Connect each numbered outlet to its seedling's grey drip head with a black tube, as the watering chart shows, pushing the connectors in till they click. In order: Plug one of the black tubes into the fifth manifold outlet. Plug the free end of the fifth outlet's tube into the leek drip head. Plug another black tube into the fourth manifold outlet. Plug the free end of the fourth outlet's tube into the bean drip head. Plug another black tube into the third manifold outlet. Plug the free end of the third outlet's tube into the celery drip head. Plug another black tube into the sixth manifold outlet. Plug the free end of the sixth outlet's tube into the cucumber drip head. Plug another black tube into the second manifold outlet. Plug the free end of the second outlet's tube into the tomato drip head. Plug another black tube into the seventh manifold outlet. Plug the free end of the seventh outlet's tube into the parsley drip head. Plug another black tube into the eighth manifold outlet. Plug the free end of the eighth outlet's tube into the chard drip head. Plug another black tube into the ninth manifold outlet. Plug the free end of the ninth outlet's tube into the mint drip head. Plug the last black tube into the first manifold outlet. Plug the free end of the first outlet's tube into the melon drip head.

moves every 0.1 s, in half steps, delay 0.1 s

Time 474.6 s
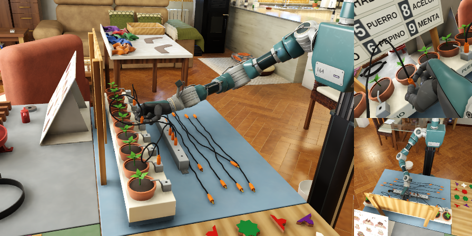C525 R476626509456550425412491547003t521534606i518560608m506545563r490543555l478542551e580600591

R523452538507498499500t498496501i499505500m500499505r500499502l500499501
R522430539520494496500m500498507r500498506l501498505
R519416529530492496500t497498500m500498508r500498504l500498503e472420554
R518418522535490495500m500500506r500498506l501498505
R520430525536490494500r500499505l500499504
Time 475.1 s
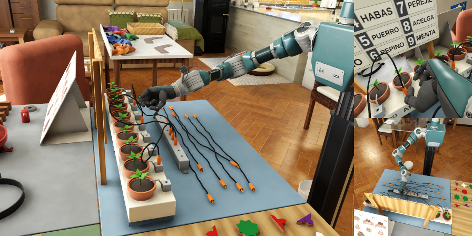C525 R481611518459562433410486542009t519530606i517565608m506543571r490541560l478540554e577586604

R530442533536490494500m500501502
R537458542536488494500
R542474548535488492500m500500501r500500502l501500502
R547488554535490492500
R554498559536490494500e523460546
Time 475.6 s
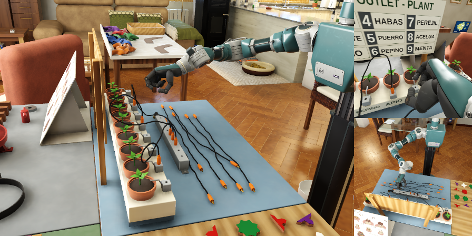C525 R490600530469583454406480527010t518529606i517565608m506544574r490540566l479539559e578572615

R558502561536490494500e528458550
R558504561536490494500
R557508559536490494500
R556514558536490494500
R551520556536490494500
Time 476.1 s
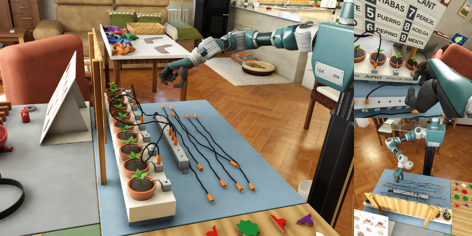C525 R505602548476595481403478511010t518529606i517565608m506543574r490540566l479539560e585563627

R550528555536490494500
R548538551536490494500
R545546548535492495500
R543552545535492492500
R543556545535490492500
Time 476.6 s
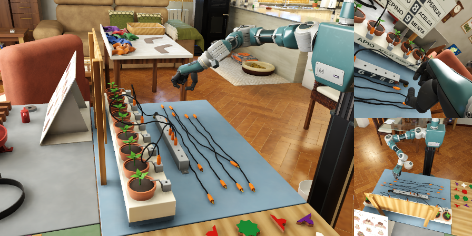C525 R517612564481598511402482496010t518529606i517565608m506543574r490540566l479539560e592561632

R543558542536490494500
R544558544536490494500
R541558544535490495500
R541562544535490495500
R538566536535492495500
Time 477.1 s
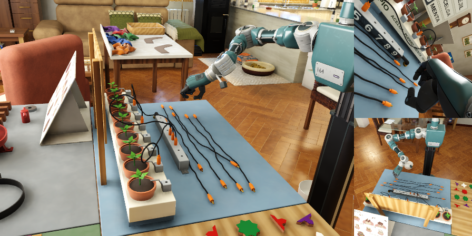C525 R528628577484590541402491482010t518529606i517565608m506543574r490540566l479539560e596563635

R530570530535492495500
R521566519527492496500e487524485
R511556507519494498500
R503534500512498498500
R503514497
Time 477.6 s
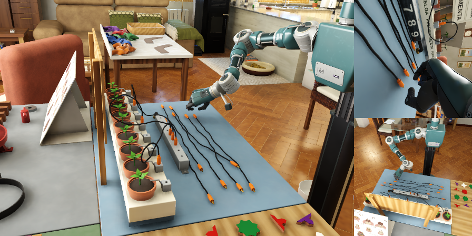C525 R533644584484578560403500474010t518529606i517565608m506543574r490540566l479539560e593569631

hold
hold
R502500499
R502510499
R503522500500498500500
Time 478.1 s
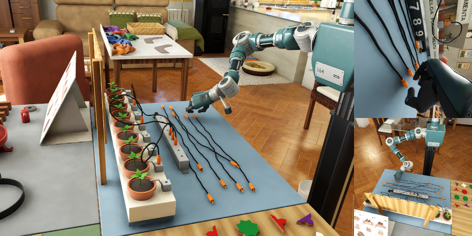C525 R533645584484578561403501475010t518529606i517565608m506543574r490540566l479539560e592570630

R508526501
R511522501
R514520501
R513516500
R507508499
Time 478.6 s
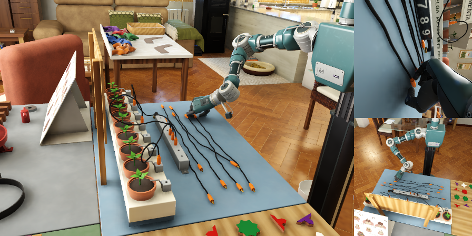C525 R535651584484578561404501474010t518530606i517565608m506543574r490540566l479539560e593572630

Ri500499500
Rt500499501
hold
Rt500502501i500497501
Rt500504501i500495501
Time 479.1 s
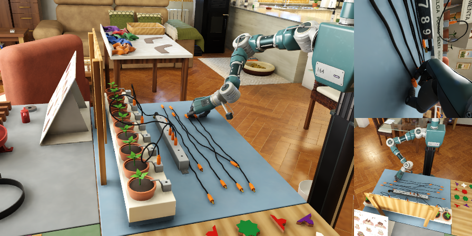C525 R535651584484578561403500474009t517530606i517565608m506544574r490540566l479539560e593572630

hold
Ri501495500
R508508501i501494500
Rt501501500
Rt501502500i501495500
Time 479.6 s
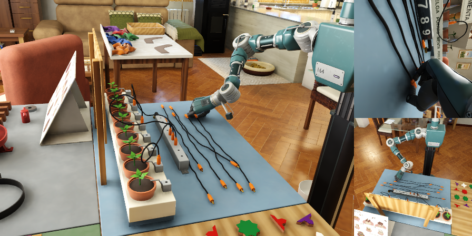C525 R535651584483578561404500474003t517534607i518561608m506543574r490540566l479539560e593572630

Ri501495500
Rt501502500i501495500
Rt500498500i500499500
Rt501505496i501493496m500500499r500500498l500500499
Rt502513492i503487492m500500497r500500497l500500497
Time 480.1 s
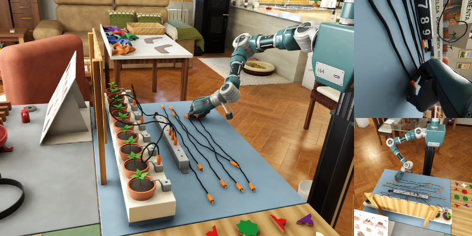C525 R535651584483578561404500474001t517535606i518559607m506543574r490540566l479539560e593572630

R506502501499500498500t503518489i504483489
R503480495491504502500i502483490m500500497r500500497l501500497
R500460490485508504500m500500497r500500497l501501497
R490444482478512508500t503516491i502484491m500500497r500500497
R486448473471514509500t503512493i502488493m500500497r500500497l500500498
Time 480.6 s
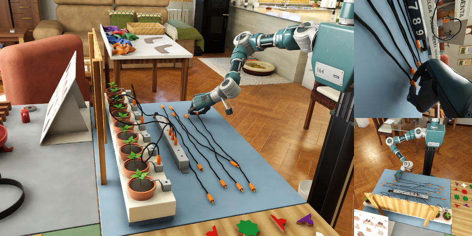C525 R534645582484583553402495480000t517536606i519558608m507544569r490540561l479540555e594569632

R480452467468514508500t502507496i501492496m500500497r500500497l500500498
R480454467466516510500m500500497l500500498
R480456467466516510500t501508495m500500497r500501497l500501498
R480458467466516510500m500500497
R479462465466516510500
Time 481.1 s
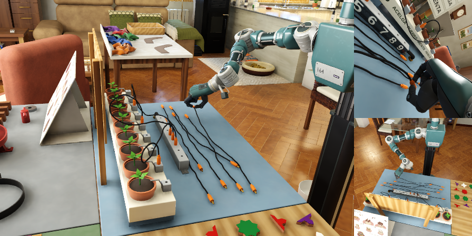C525 R529633573483595528401483497001t518535606i518558608m507544564r490541557l479541552e595566633

R478468464466516510500m500501499r499501499l500501499
R478474461466516510500e489496493
R477478459468516508500e488502492
R476482458466516510500r500502499
R474488456466516510500
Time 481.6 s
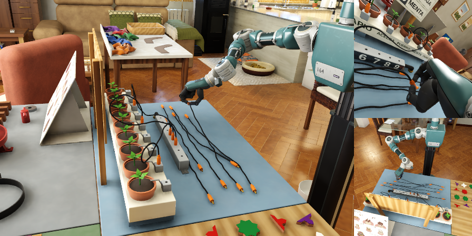C525 R522627561478597500404478518001t518535606i518558608m507545563r490542556l478542551e592567631

R473492455468516511500
R472496453468514511500
R472498453466514510500
R472500453466516510500
R472500450466516510500
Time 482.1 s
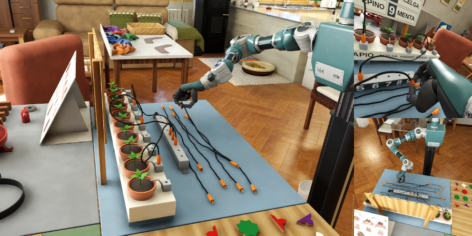C525 R513626548468591475410479539001t518535606i518558608m507545563r490543555l478542551e588575625

R472500450466516510500
R472500450466516510500e485530469
R472502450468516511500
R473502452468516511500
R475508454468516508500
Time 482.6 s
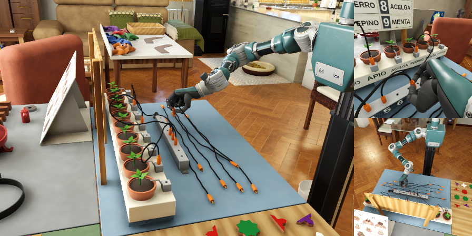C525 R505626534455577454419487557001t518535606i518558608m507545563r490543555l478542551e584584616

R478516458468514508500
R484526464471514509500
R491536479478512508500t501509495i502492496
R498540491484508506500t501508495e509524485
R502526499e506512495
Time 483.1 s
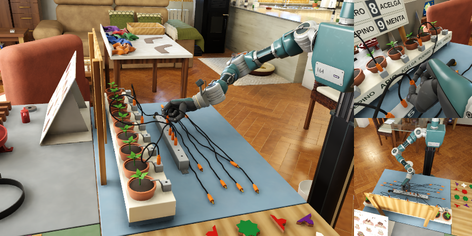C525 R500633526446562443427497568001t518535606i519558608m507545563r490543555l478542551e585594608

Re502504499
hold
hold
hold
hold
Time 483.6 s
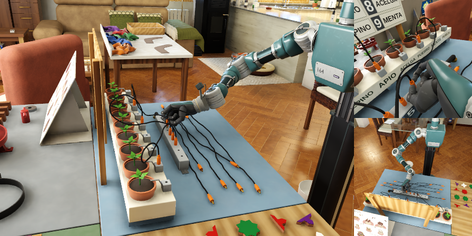C525 R500634526445561443427498568001t517535606i520558608m507545563r490543555l478542551e585594608

hold
R503504497499500498500
R503510497496500495500
R503512497
R503512497499500498500
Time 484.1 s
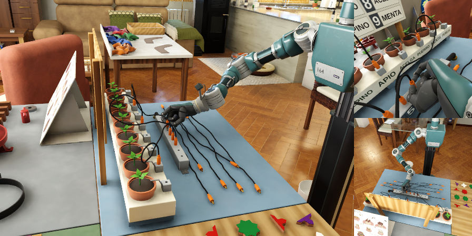C525 R500636526447562442427501568001t517535606i520558608m507545563r490543555l478542551e585595607

R502510499
R503508500
R503506500t501509495
Rt501511494i501490494
R502504499t501513494i501488493
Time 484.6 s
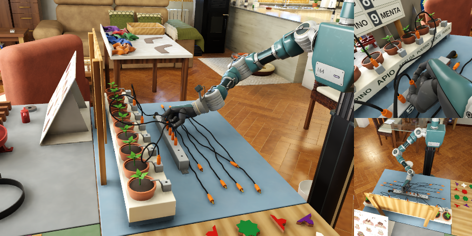C525 R500637526447561442427501568001t518535605i519558608m507545563r490543555l478542551e586596607

Rt502515492i502486491
Rt502517490i503485490
Rt502519489i504483489
hold
hold
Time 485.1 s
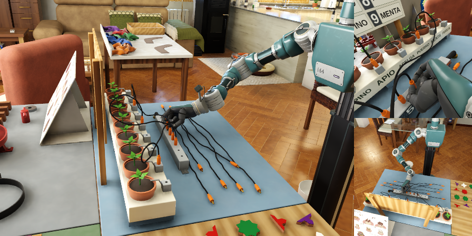C525 R500638526447561442427501568001t518535606i518558607m507545563r490543555l478542551e586596607

R504508499
R506512498
R507518496
R506518495500502497500
R509520495500510497500
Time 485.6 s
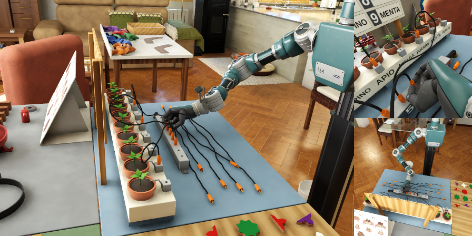C525 R500639526446561442427501569001t520535606i518558607m507545563r490543555l478542551e586596606

R508520494502518499500
R509522492502522499500
R509522492500524497500e498522466
R506520492499522498500e496518467
R508518491499518498500
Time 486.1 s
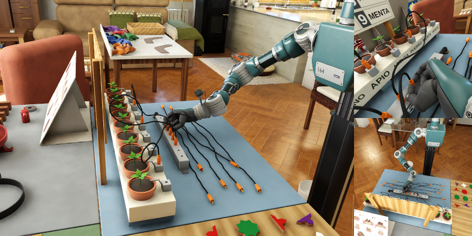C525 R500640526436561454442501581001t520535606i518558607m507545563r490543555l478542551e585601599

R506518492500510497500
hold
hold
R505508496500500500500t500510495i502489495
R503498497t500501500i500499500
R502496499t500499500i500501500
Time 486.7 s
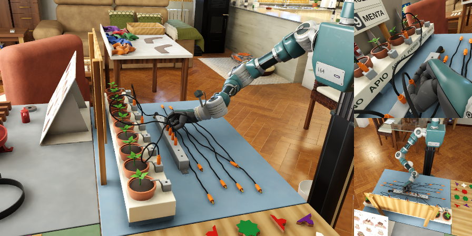C525 R500640526434561456445501584001t520536606i518558607m507545563r490543555l478542551e585602598

R504494499t500498500i500502500
R522482511t501497501i500502500
R539466522501498502500t500497501i499503500
R542436525503490500500t499496500i499504500m500499503r500499502l500499501e506466555
R534410519506484498500t498497500m500500506r500498506l501497503e497448559
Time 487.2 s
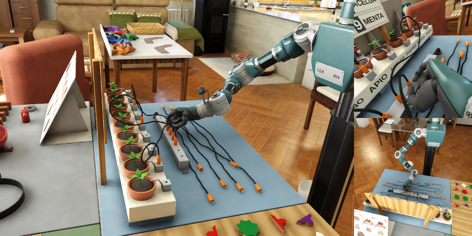C525 R506635529435561456444500583006t520532607i518562608m507545563r490543556l478542551e587599605

R526392512507478496500m500498507r500499504l501498505e492438556
R527390501507474496500i500501500m500500506r500497504e492438550
R537402479509470495500t499499500m500500505r500499505l500500502e491448533
R550420456510468497500l500500502e487464513
R559452433510468497500m500500502r500501503e482486491
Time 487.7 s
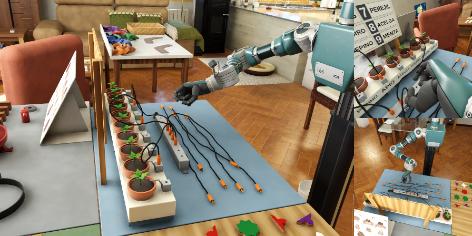C525 R515609529448567447427497568009t518530606i518565608m507543573r490540563l479539556e584585615

R565480415509470495500r500500502l500500502e479508471
R566496410509474495500e477520454
R567504408507474496500l500500502e478524448
R567506408506474498500e478522445
R566510410507476496500e478524438
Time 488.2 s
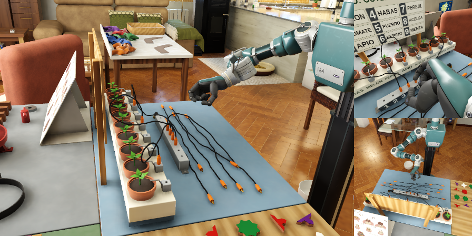C525 R532606507465573441412495547010t518529606i518565608m507543574r490540566l478539559e578590602

R564514408507476496500e481524433
R564520408507474496500e485524435
R562528412507474496500e491522435
R562536415507476496500e495522437
R562544418507476496500e499522439
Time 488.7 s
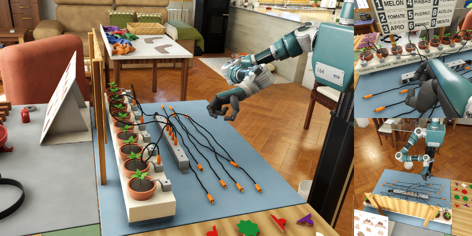C525 R550611483481578440403495525010t518529606i518565608m507543574r490540566l478539559e574596584

R559550420507474496500e503522443
R557554422507474496500e505522444
R557556422507476496500e509520441
R557558422507476496500e510520440
R554560424507476496500e513518443
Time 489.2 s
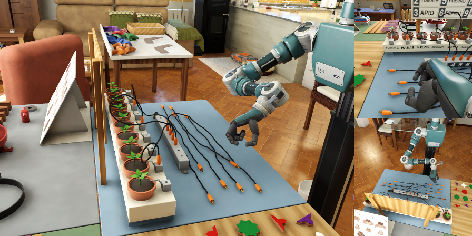C525 R566626462497582444400497502010t518529606i518565608m507543574r490540566l478539559e576602567

R549566434507476496500e515516452
R539568447506478498500e514514463
R524564470504484499500e512512483
R508550491503490500500
R500528500
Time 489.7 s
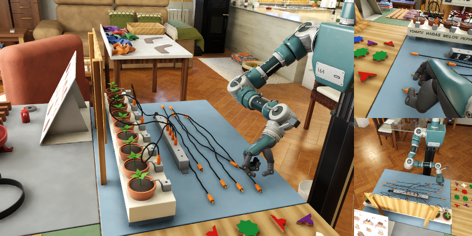C525 R576643449508586449401500484010t518529606i518565608m507543574r490540566l478539559e580606560

hold
R503502500
hold
hold
R502498499
R502504499
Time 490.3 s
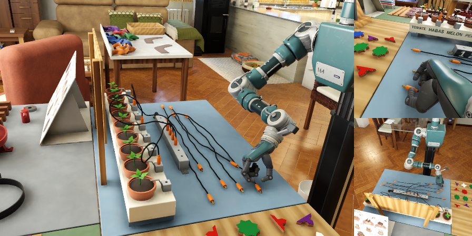C525 R576645449509586449402500483010t518529606i518565608m507543574r490540566l478539559e580606560

R502514499
R504524499
R503526500
R502524499
R502520499
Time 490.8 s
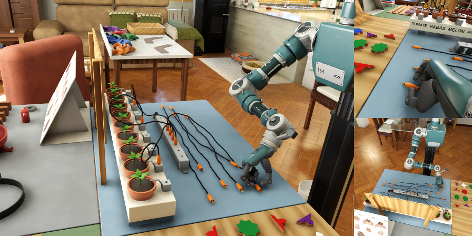C525 R576651449509586449402500483010t518529606i518565608m507543574r490540566l478539559e582608560

R502512499
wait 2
R502504499
hold
Rt499505500i500495500
hold
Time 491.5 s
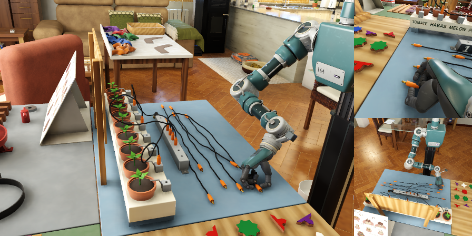C525 R576652449509586449402500483009t518530606i518564607m507543574r490540566l478539559e582609560

hold
Ri501496500
R501504502i501496501
Rt499502501i500496501
Rt500502499i500497498
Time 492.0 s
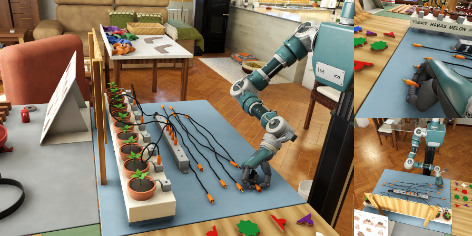C525 R576652449509586449402500483002t518534606i519558608m507543574r490540566l478539559e582609560

R503504500502500499500t501511495i502489494m500500498r500501498l501500498
Rt502518490i504483489m500500497r500500497
Rt502519489i504482489m500500497r500500497l501501497
R498488501501500502500m500500497r500500497e489490499
R494460502505498506500m500500497r500500497l501500498e478478495
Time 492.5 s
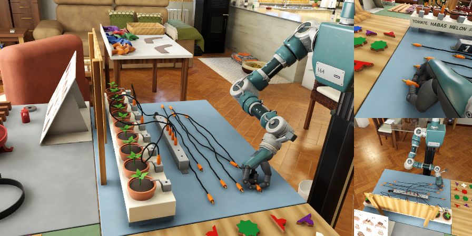C525 R576651449509586450402500482000t518536606i519556607m507543570r490540563l479540556e582608560

R484430506512494511500t502517490i504484490m500500497r500500497l500500498e465462492
R472412513517490514500t501513493i502488493m500500497r500500497l500500498e455448496
R461406519522488518500t501509495i502491495m500500497l500500498e449436498
R457406523524486519500t501511494i502489493m500500497r500501497l500501498e449430498
R455406524524486519500t501509495i499491494m500500497l500501498e453428500
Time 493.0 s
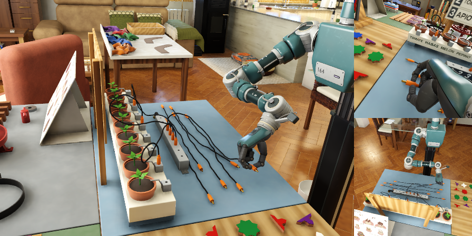C525 R567630454500593464404490473000t518535606i519556608m507544565r490540559l479540553e570594559

R455406524524488519500i501492495l500501498e459428500
R457404523524488519500m500501498r499501498e462424498
R458406522524488519500t501509496l500501499e466424500
R457406523524488519500m500501499r499501499e471424503
R457406523524488519500e475424505
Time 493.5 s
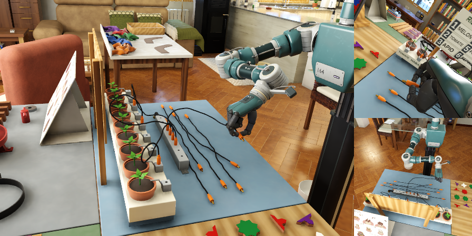C525 R554605461486598484411480459000t517535606i519556608m507545562r490542556l478542551e561574560

R457408523524486519500e479424507
R454410523525486521500e484426508
R448414525525488521500e487430516
R440422528527488520500
R433434529528486521500
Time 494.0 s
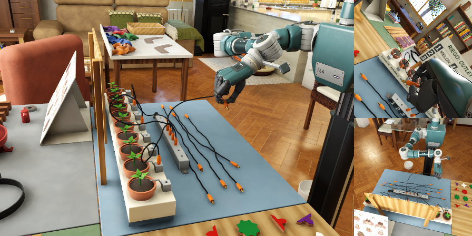C525 R539582469468595503421476443000t517535606i519556608m507545562r490542556l478542551e556555562

R425446531526486522500
R417462532526486522500t502511494i502490494r500501500
R412476531526486522500t502513493i502488493
R408490529523486522500t502515492i501487492e502482527
R403500530523486522500t503517490i501485490e502484524
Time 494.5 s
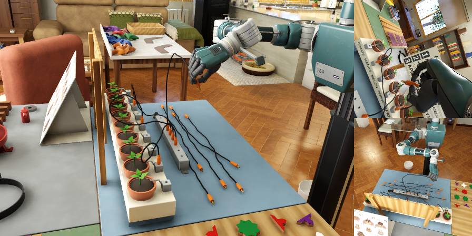C525 R515573478449584519435477428000t517536606i520556608m507545562r490543556l478542551e556546569

R403510530523486522500t503518489i502484489
R406516531525486521500t504519488i503483488
R414528527525486521500
R424542524525486524500i504483489
R438562520525486524500
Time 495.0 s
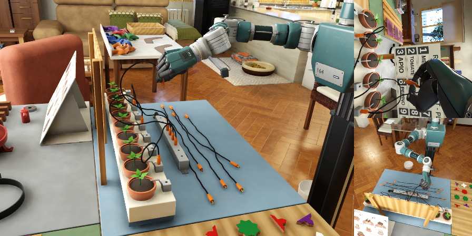C525 R489578486431566529449483416000t518536606i519556607m507545562r490543556l478542551e556547573

R453580515526486522500e500532497
R471596509526486522500
R488606502525486521500
R500608497521486519500
R503604497520488518500t502515492i503486492r500501499e509556485
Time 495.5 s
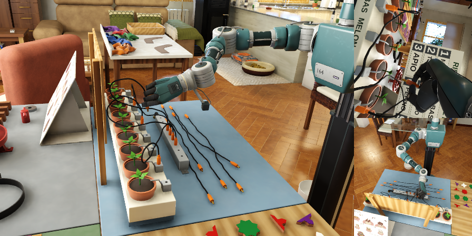C525 R481602488416544532462495408000t518536606i519556607m507545562r490543556l478542551e557559571

R504588499517490514500t502510495i502490495m500501499l500500499e508546481
R504566499513492513500t501508496i501492496e507538484
R504542499508496506500
Rt500509496i502491495m500500501
R503502500501500502500
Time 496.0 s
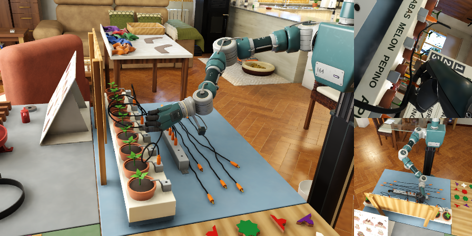C525 R481618488411534531467501406000t518535606i519556608m507546562r490543555l478542550e559567568

hold
hold
hold
hold
R502500499494500499500
R502500499490500498500
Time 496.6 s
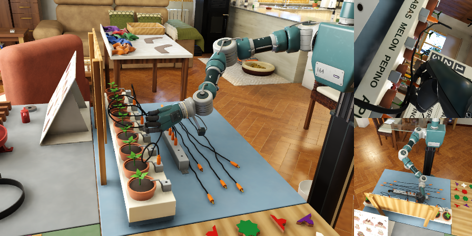C525 R481618488411533531467501405001t517535606i519556608m507546562r490543555l478542550e559568568

R503502500487500497500
R503504500487500497500
R503508500492500499500
R502508499
R503508497
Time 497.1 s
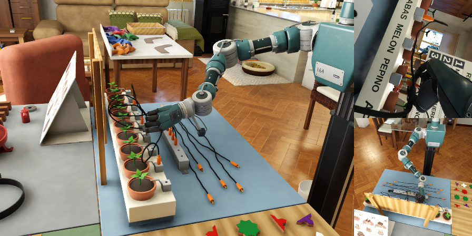C525 R481620488412538528467493406001t517535606i519556608m507546562r490543555l478542550e560570569

R503506497
Rt502510495i502490495l501500501
Rt503512493i502488493
R503502500t503514492i501486491
Rt503517491i500484490
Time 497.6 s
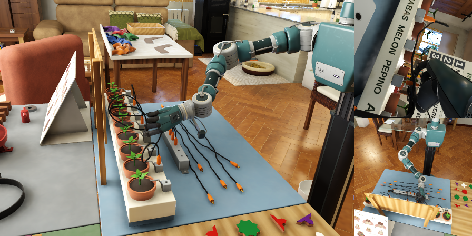C525 R481620488412538528467492406000t517535606i520556608m507546562r490543555l478542551e560571569

Rt503518489i503483489
Rt504520487i504482487
Ri504481487
R503506500
R503510500
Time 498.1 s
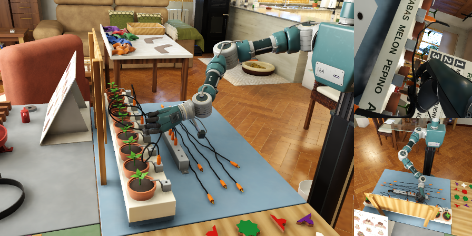C525 R481621488412538528467492406000t516536606i519556608m507546562r490543555l478542551e560571569

R506514501500498500500
R506518501500496500500
R505518503500490500500
R505520503502482499500
R505520503502476499500
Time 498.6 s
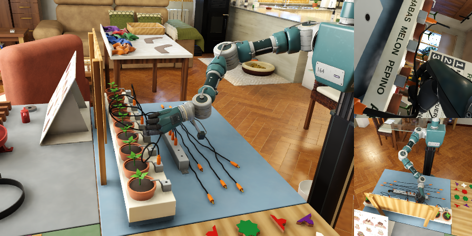C525 R481622488410537523472492404000t515536606i519556608m507546562r490543555l478542551e560572572

R505522503502476499500
R505522503502478499500
R504518505502482499500e502502519
R505516503502488499500e502502512
Re501508502
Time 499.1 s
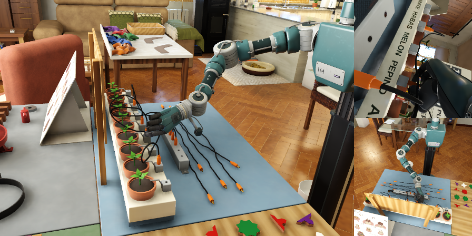C525 R481623488407537506490492401000t515536606i519556608m507546562r490543555l478542551e561571577

hold
hold
R503508500500500500500t505519488i504481487
R502500499t504514492i503487491m500499503r500499502l500499501
R502498499t503502498i501499497m500499506r500498506l501498505
R506496498t502494502i499508500m500499509r500499506l500499506
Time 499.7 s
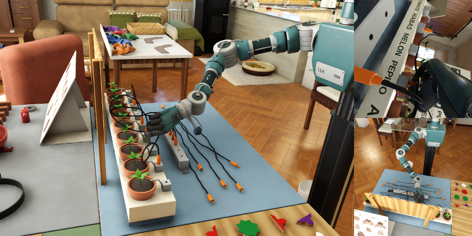C525 R481623488408538505491491401000t516536606i519556608m507545564r490543557l478541551e561571577

R526486497t502493502i499509500m499499508r500498508l501498507
R545470494499500498500t501492503i498508501
R547444495493504488500t500495500i499503500m500500502e491454518
R540428495487508477500t500497499m500500502l500500501
R535424495484510471500i500499500m500500501
